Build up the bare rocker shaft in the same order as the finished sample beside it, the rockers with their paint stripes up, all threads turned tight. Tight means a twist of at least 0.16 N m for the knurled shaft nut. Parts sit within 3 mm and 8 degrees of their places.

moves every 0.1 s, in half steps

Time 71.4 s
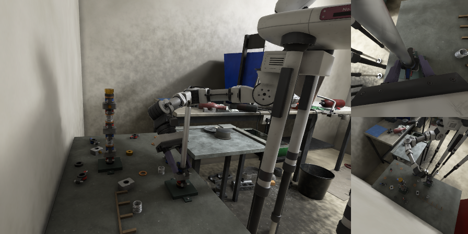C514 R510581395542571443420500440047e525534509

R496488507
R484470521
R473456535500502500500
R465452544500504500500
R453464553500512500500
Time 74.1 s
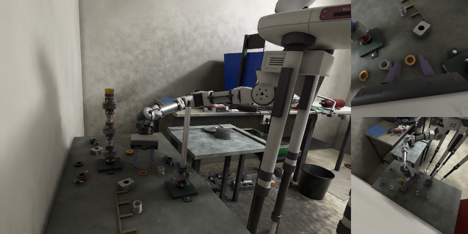C514 R474596419507571430401500490047e534541521

R503522481
R501512487499500502500
R500506493
hold
hold
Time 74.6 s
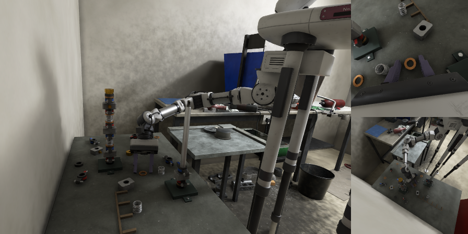C514 R474599416507571430401500490048e533542519

R502504497500500500460
R502504497500500500460
R500504496500500500460
R500504496500500500460
hold
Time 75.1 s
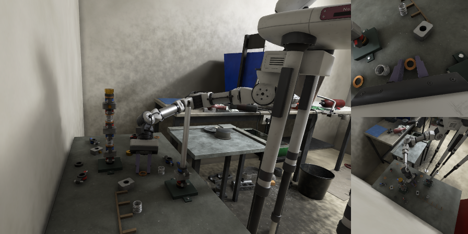C514 R474599415507571430401500489030e533542519

R500504500
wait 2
R500478500
R501450498
R501424491500502500500
R506416480
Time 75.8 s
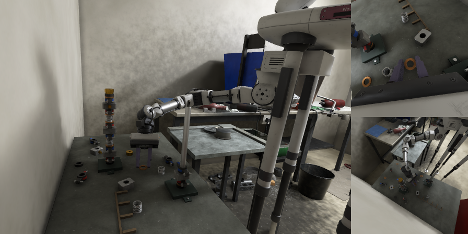C514 R474590415507571430400500490030e532537520

R507410469500504500500
R511408464500506500500
R512404463500508500500
R513406461500510500500
R513406461500510500500
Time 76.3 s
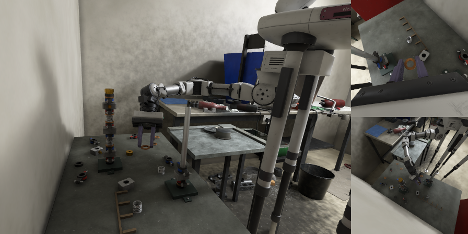C514 R477565405502571430400500497030e529521518

R513406464498510499500
R517406466498510499500
R519406467500510500500e501426487
R521404471500510500500
R523404474500510500500
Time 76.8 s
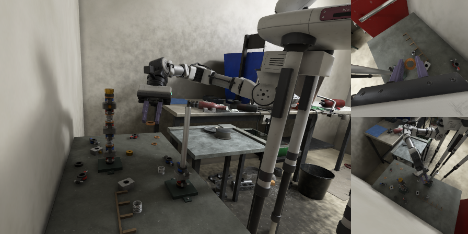C514 R481539396495571430400500506030e528503515

R527406479500510500500
R535408482500508500500
R545418488500506500500
R554432494500506500500e521460508
R560460495500506500500e513484513
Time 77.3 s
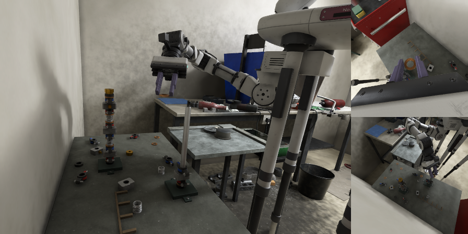C514 R492516392490571431401499514030e533487514

R562486492e510492511
R553506486e501504506
R542514482e490516496
R531514481e490512494
R520510487
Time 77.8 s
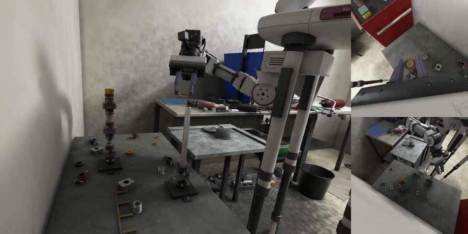C514 R504516388489571431401500516030e533488514

R510506492
hold
hold
hold
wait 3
R507500516
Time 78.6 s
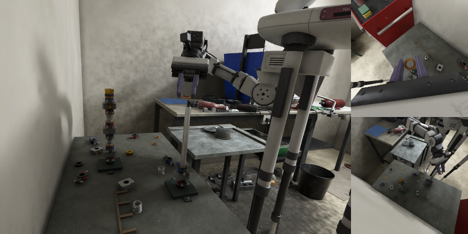C514 R506517387489571431401499515030e533487514

R512500529
R514504535
R514508530
R509514520
R504516509
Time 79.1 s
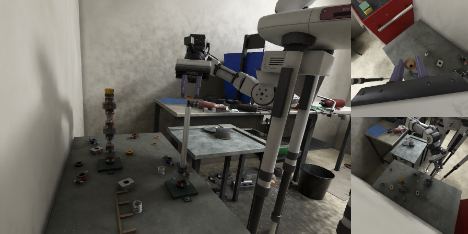C514 R509519394489571431401499516030e537489521

R501522503
R501524503
R500522500
R500518500
R500514500
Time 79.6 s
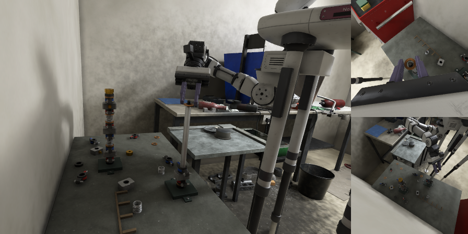C514 R509524394489571431401499515030e537491522

R500512500
R500514500
R500520500
R500532500
R500542500
